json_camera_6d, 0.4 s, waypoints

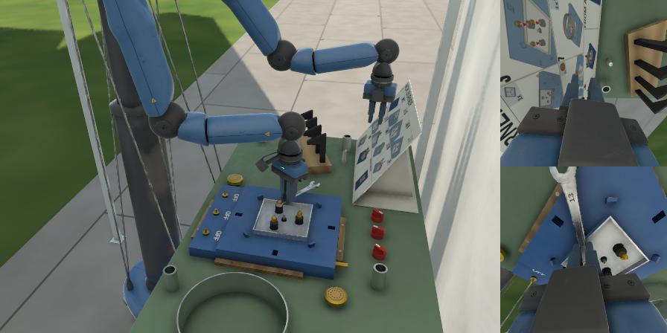R 109 86 1185, 1 85 52, 63 40 -66, 12. L 414 -157 1370, 1 86 52, -91 -20 36, 21. Base. Camera 768, -1 -85 -52
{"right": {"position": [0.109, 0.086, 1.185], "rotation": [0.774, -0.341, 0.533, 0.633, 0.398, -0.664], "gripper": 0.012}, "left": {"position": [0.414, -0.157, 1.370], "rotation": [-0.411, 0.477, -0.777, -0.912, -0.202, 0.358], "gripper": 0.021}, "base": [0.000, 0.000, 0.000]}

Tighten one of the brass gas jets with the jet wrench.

{"right": {"position": [0.113, 0.090, 1.180], "rotation": [0.894, -0.242, 0.378, 0.449, 0.460, -0.766], "gripper": 0.000}, "left": {"position": [0.414, -0.156, 1.370], "rotation": [-0.411, 0.476, -0.777, -0.912, -0.202, 0.358], "gripper": 0.021}, "base": [0.000, 0.000, 0.000]}
